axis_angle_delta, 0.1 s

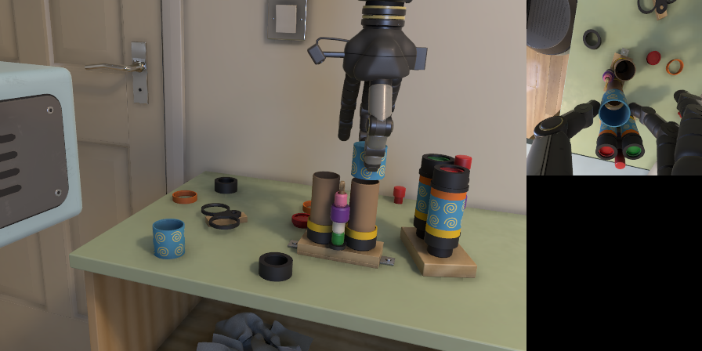R 715 -142 960, 0 0 -100, 93 38 0, 45, tips 0 -35 176, 30 105 171, 0 33 178, -30 106 171. Camera -14 -318 1144, 86 42 -30, 44 -90 3

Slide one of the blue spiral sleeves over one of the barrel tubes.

position: 0.0 0.2 -0.4; rotation: 0.33 -0.94 -0.04 0.3; gripper: 3.0; thumb: 0.0 0.4 -0.1; index: 0.0 0.0 0.0; middle: 0.0 -0.6 -0.1; ring: 0.0 0.0 0.0
